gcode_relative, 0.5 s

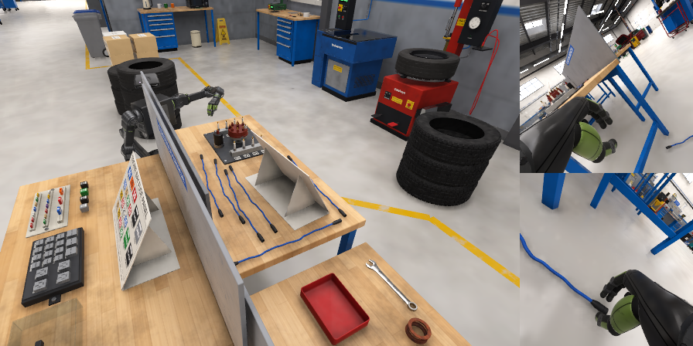R 194 -410 52, 1 0 -100, 84 -54 1, 26, tips 15 26 124, 23 67 125, 6 68 126, -10 41 66, -22 39 60. L 436 249 752, 20 -41 -89, -40 79 -45, 26, tips 15 -27 124, 23 -67 125, 6 -68 125, -10 -40 67, -22 -39 59. Base. Camera 2088 -1108 1708, -52 62 -59, 77 64 0

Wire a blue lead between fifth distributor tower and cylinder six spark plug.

T1 G91 G1 X6.8 Y-3.9 Z-32.2 A0.0 B-0.1 C-1.7 S26.2
T2 G91 G1 X0.0 Y0.0 Z0.0 A0.0 B0.0 C0.0 S25.5
